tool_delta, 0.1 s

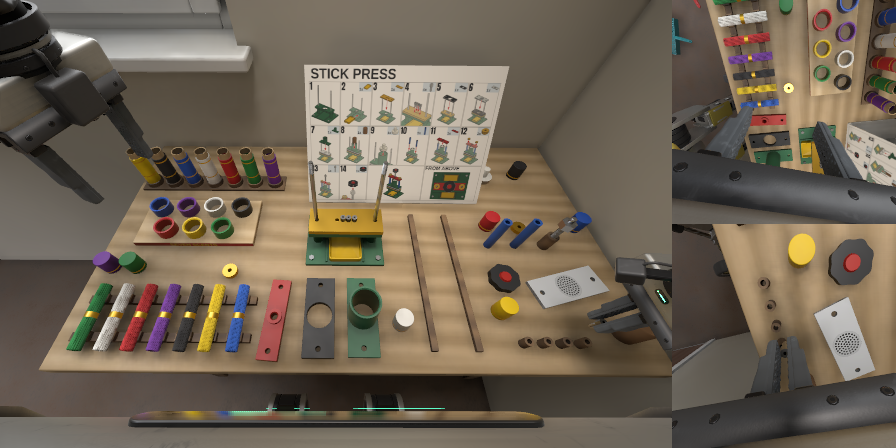R 415 434 120, -9 100 1, 3 -1 100, 9. L -261 227 239, 0 100 0, 34 0 94, 69. Base. Head 0 55. Camera 538, 0 82 57, 100 0 0

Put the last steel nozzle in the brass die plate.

R541518474501500502491 L500500500
